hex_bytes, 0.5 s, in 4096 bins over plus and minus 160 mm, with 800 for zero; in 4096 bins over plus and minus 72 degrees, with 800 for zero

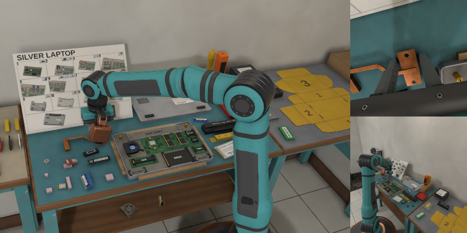R -194 974 1097, 0 100 0, 93 0 38, 38. Camera 994, 7 62 79, 99 -11 0

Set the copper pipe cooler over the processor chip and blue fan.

7F1820653800800800E05
